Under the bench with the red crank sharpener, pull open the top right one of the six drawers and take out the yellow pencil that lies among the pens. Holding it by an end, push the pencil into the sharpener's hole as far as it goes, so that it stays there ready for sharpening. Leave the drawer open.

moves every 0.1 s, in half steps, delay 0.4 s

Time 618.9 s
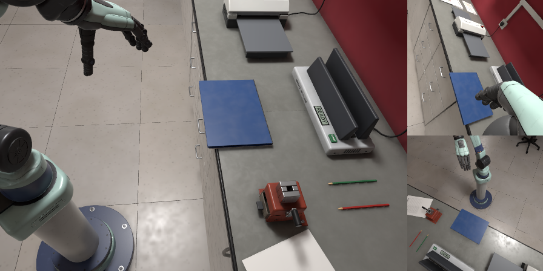C554 R458591363500600500563500578096t515488623i521606624m504606625r487607622l472604602e366579301

hold
Re506504492
Re515510480
Re523516469
R500502502t500505501i500495501m500494500r500494500l500496502e526520466
R501514518506502499500t500512501i500488501m500488500r500488500l500491505e515518471
R502528539511502495500t500513501i500486501m500488500r500488500
R502546564520504491500t500513500i500489500m500488500r500488500l501494503
R502560582526506487500t500512500i500489500m500488500r500488500l501491503
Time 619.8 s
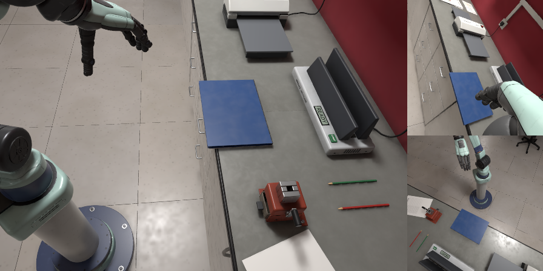C554 R458591363500600500563500578096t515488623i521605624m504606625r487606622l472604602e368580298

R503570594530506486500t500512500i500489500m500488500r500488500l501490502
R503574600531506486500t500512500i500489500m500488500r500488500l500489501
R504576602533506485500t500511500i500488500m500488500r500488500l500488500
R502578603533508485500t500509500i500488500m500488500r500488500l500488500
R505580602531510486500t500509500i500489500m500489500r500489500l500488500
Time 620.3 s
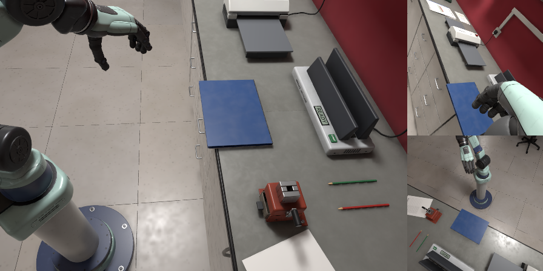C554 R459600375505599512565488575063t515508624i521585626m504586625r488586622l473590609e369584293

R506580604529510484500t500509500i500494500m500495500r500495500l500495500
R511582600527512485500t500503500i500497500m500496500r500497500l500495500
R513586600523514484500t500503500
R500500500500500500500t500506498i500495499m500497499
Rt501515496i500492498m500495499r500499500
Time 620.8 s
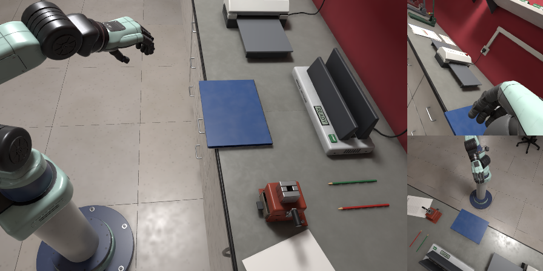C554 R461616398517593534566464566029t515523625i521567626m504568625r488568622l473571609e367584293

Rt502520494i500489497m500494498
hold
Rt501509497
Rt498485505i500509502m500504502r500499500l500499500
R507504511500498502500t498483505m500506502r500500499l499500500
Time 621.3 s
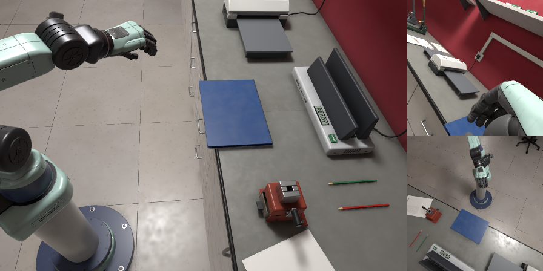C554 R461622406521590539566458562005t516540621i521558624m504562624r488566622l473568609e368581297

R520510530500496506500t499485504i500508502r500501500l499500500
R535522555501496510500r500501500l500501500
R546534575l501500500
R548550581502504500500
R543560580502510485500
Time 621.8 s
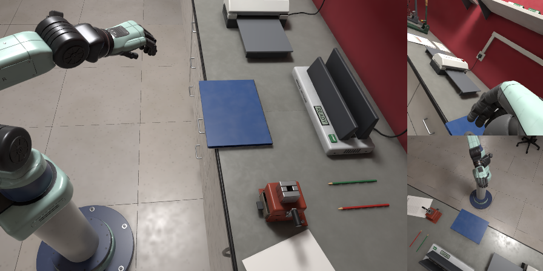C554 R462622406520590539566458563017t515532624i521564625m504564625r488565621l472568609e369581297

R533562564503518472500
R520558546503522464500
R511554534503524462500
R507556529503524462500
R510560531503524462500
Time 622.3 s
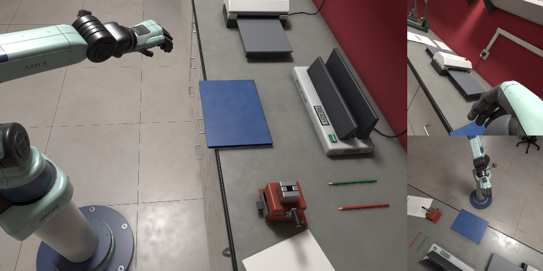C554 R471631422521590539567458561022t515528624i521565626m504566625r488566621l473568609e382573313

R511562528501526463500
R511564534501526465500
R512570540502528467500
R514580556503528470500e517538704
R518588570505530478500
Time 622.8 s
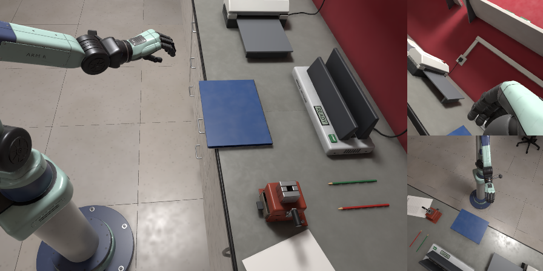C554 R475643430552578535561438549022t515528624i521565626m504566625r488566621l473568609e374565343

R519592584506528490500
R521592590508526500500
R519592592508524506500
R518592593509522510500
R519592590509522510500
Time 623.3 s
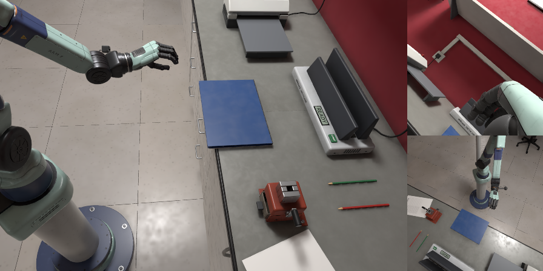C554 R479659441574564522555424535022t515528624i521565626m504566625r488566621l473568609e378570381

R521592590509520510500
R529592581507518511500
R535592572506516509500
R541588556504512507500
R543582540503510505500
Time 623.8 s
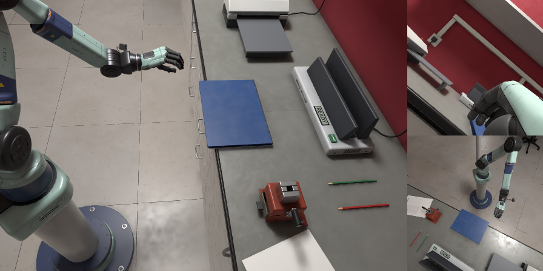C554 R484680461573567513564426519022t515528624i521565626m504566625r488566621l473568609e379588413

R542568526
R539558517
R527540510
R516522504
hold
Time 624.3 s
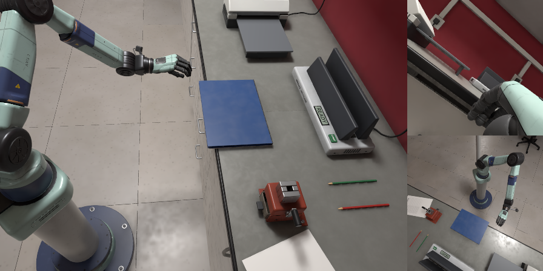C554 R492700474571570508570429509022t515528624i521565626m504566625r488566621l473568609e387607429

hold
hold
R506512500
R516528500
R527548499500502500500
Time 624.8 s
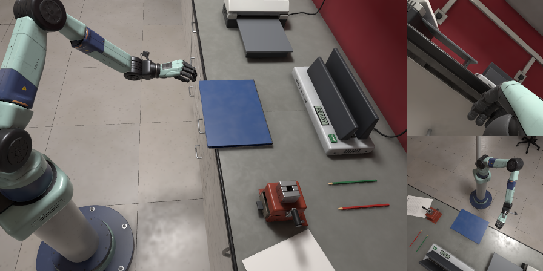C554 R497706476570571508570429508022t515528624i521565626m504566625r488566621l473568609e391615433

R533558502
R537562501
R539560500
R537552501
R536546503
R530534505
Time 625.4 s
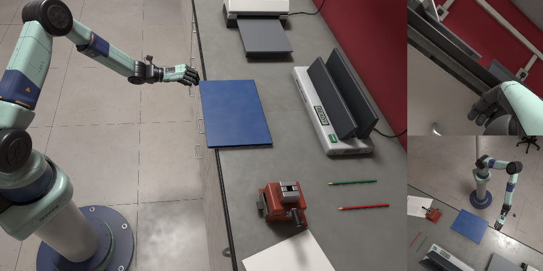C554 R500713476570571507570429508022t515528624i521565626m504566625r488566621l473568609e395622435

R525526502t500505500i500494500m500495500r500495500l500495500
R515516502
R509510502t500505500i500494500m500495500r500495500l500495500
Rt500505500i500494500m500496500r500495500l500495500
R504502499t500504500i500494500m500496501r500495500l500495500
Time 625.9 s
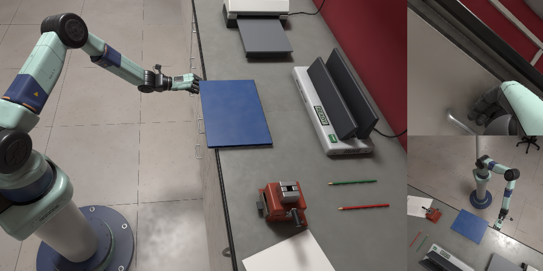C554 R509724476570571507570429508022t515528624i521565626m504566625r488566621l473568609e402633437

Rt500504500i500493499m500496500r500495500l500495500
R500500500t500505500i500494499m500495500r500495500l500495500
Rt500505500m500495500r500495500l500495500
R494500500t500503500i499500500r500495500
R477500498t501515494i499491497m500497498r500497499l500495500e479494505
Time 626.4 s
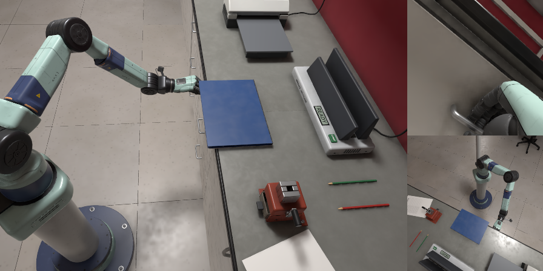C554 R511727476570571507570429508006t515536624i521556626m504557625r488558622l473560609e404636438

R453500495t504530485i498483492m500494496r501494497l501498499
R424500493t506539476i498475487m501490493r502490496l501497499
R403500492r502491496l500496499
R390498491t505538477i494477488m501491495l499497499
R384498490m500492496
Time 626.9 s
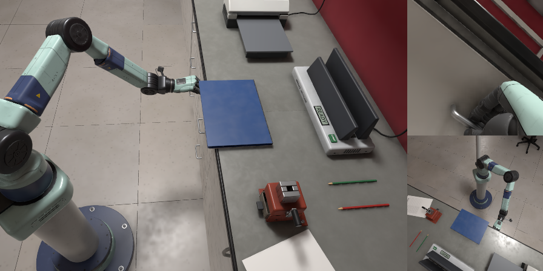C554 R510727476571571507570429508000t515540625i521553626m504552626r487555623l472554610e403636438

R380498490l500496499
R380498490
R382498489
R380498490
R380498490
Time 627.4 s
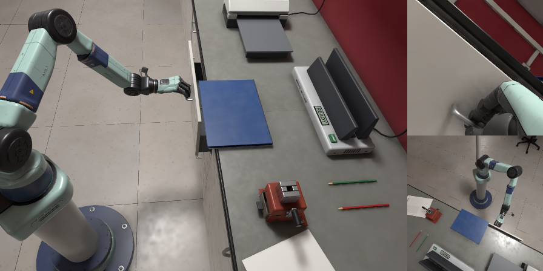C554 R491727474571571507570429509000t515542623i521551625m505550624r488553622l473554609e391630439

R380498490
R382498489
R384498489e435482490
R390498491
R401498490m500493497
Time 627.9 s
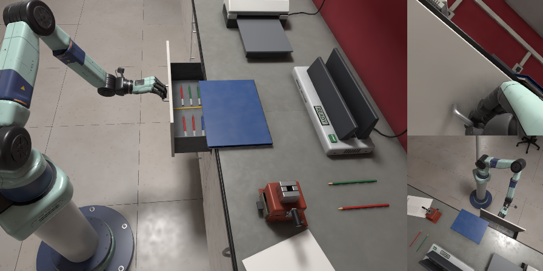C554 R465727471571570507570429509000t515542623i521551625m504550624r488553622l473554610e377624438

R414498493
R426498494
R441498496
R456498497t505530485i498482491m501496497r500494497
R471498499t501511496i499494497m501499499r500498499l500499500
